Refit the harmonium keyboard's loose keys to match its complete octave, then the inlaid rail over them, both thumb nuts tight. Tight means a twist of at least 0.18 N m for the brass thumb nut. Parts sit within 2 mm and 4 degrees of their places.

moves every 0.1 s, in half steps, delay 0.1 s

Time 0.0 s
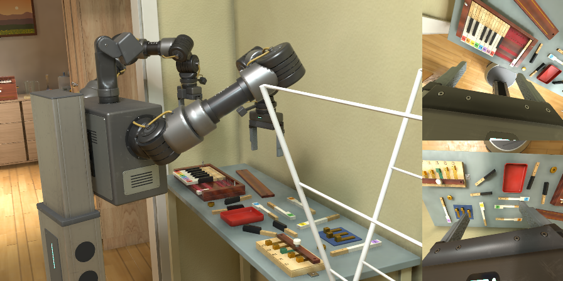C513 R538609665500600500441500581110e543535604 L474600779500600500559500419110e413528784

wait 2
Re503498501 Le499498503
R500502500e505496502 L500502500e501496506
Re507492501 Le500492509
Re508490502 Le501490511
Re510486501 Le502486512
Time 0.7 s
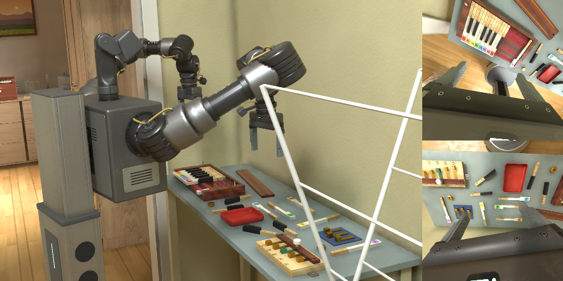C513 R538609665500600500441500581110e544534604 L474600779500600500559500419110e413527785

Re511484503 Le503484514
Re514482504 Le503482514
Re514482504 Le503480514
Re514482504 Le503480514
Re512482505 Le503480514
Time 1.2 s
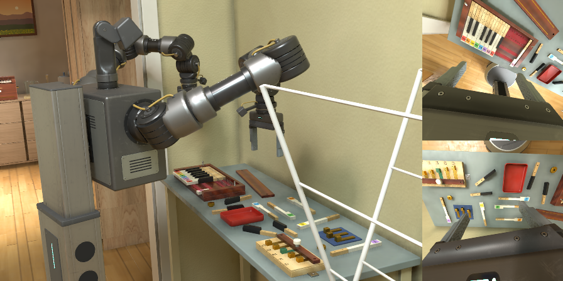C513 R538609665500600500441500581110e547530605 L474600779500600500559500419110e414522788

Re512482505 Le505480513
Re513482507 Le505480513
Re513482507 Le507480512
R499500498e511482508 Le507480512
Re510482506 Le506480510
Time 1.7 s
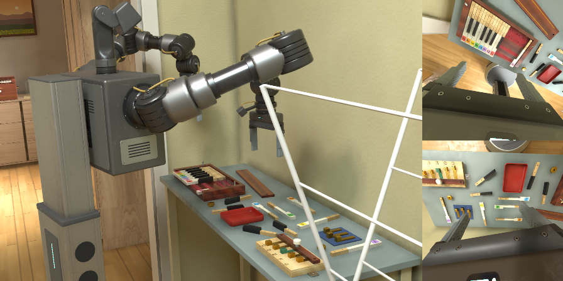C513 R538609665500600500441500581110e550526607 L474600779500600500559500419110e415517791

Re507484505 L500498500e505482509
R500498500e506488503 Le504486507
Re505490504 Le503490505
hold
Re503496501 Le501494502
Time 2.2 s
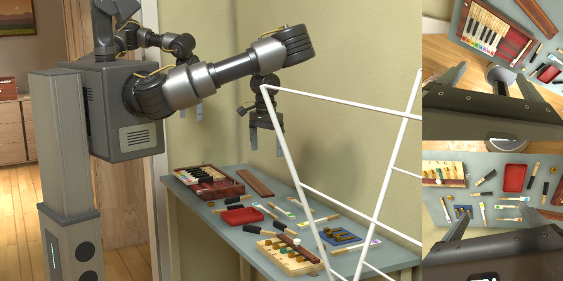C513 R538609665500600500441500581110e551523608 L474600779500600500559500419110e417514793

hold
hold
hold
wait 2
B500500505
B500500513
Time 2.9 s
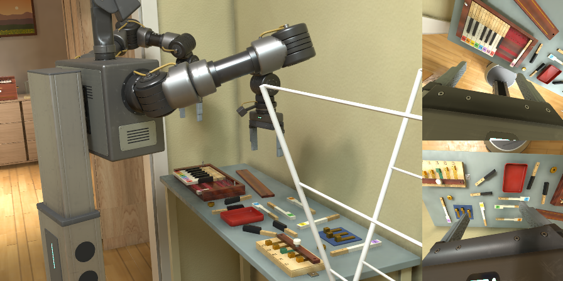C513 R538609665500600500441500581110e551523608 L474600779500600500559500419110e416514793

L498498501 B500500523
R497498504 B500500531
B500500540
L497500502 B500500547
B500500555
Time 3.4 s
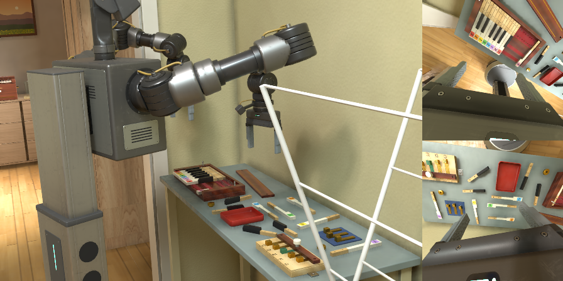C513 R535609678500600500433500574110e555522626 L460600785500600500567500426110e399514793

B500500561
R498500501 B500500568
L497500499 B501500574
B501500579
L497500502 B500500582
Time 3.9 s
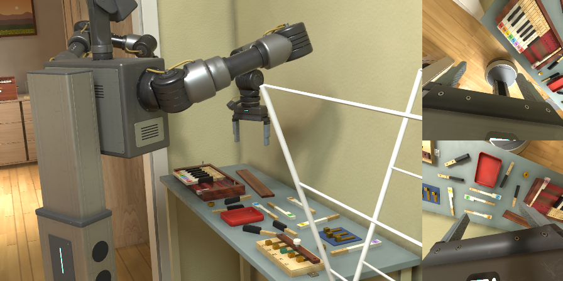C513 R525609707500600500418500557110e556522663 L427600794500600500582500443110e364514787

R498498501 B500500585
B500500587
B500500588
B500500587
R500500500 B501500587
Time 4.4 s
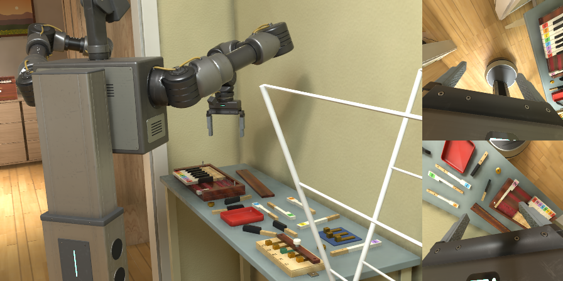C513 R502609740500600500404500529110e545522707 L382600793500600500596500471110e324514767

B501500585
B500500581
B500500578
L501498497 B500500572
B500500567
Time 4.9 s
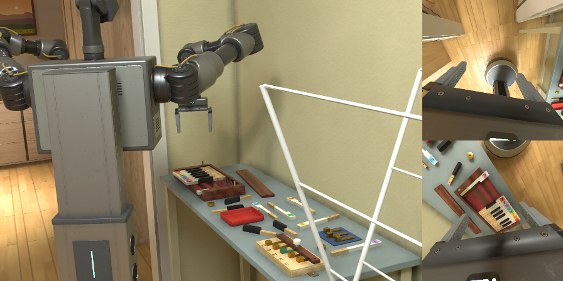C513 R472609764500600500400500500110e523522744 L341600779500600500600500500110e294514738

R502500499 B500500561
B500500554
L503500501 B500500548
R502500499 B500500539
B501500530
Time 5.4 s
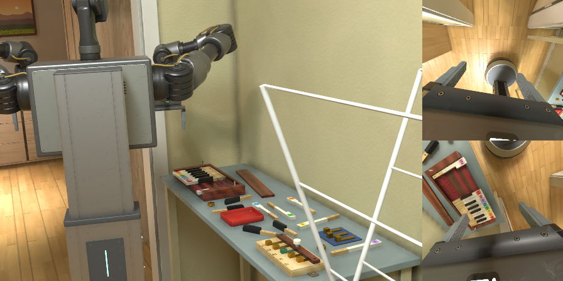C513 R448609774500600500402500480110e503522764 L317600763500600500598500520110e280514715

R504500500 L503498501 B500500522
B500500513
L504498503 B500500503
B502500492
R502500499 L503500501 B504500482
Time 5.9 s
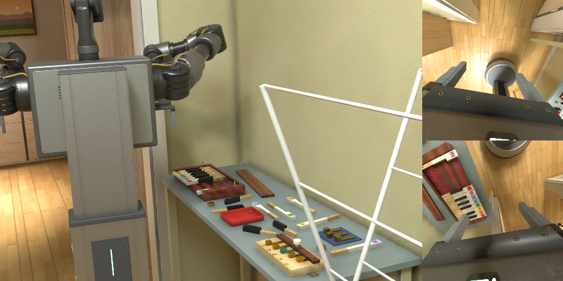C513 R441609776500600500403500475110e499522767 L311600759500600500597500525110e278514711

B507500470
L504502503 B509500460
R503500501 L504500503 B511499450
R504500500 B512499443
L503498501 B514499436
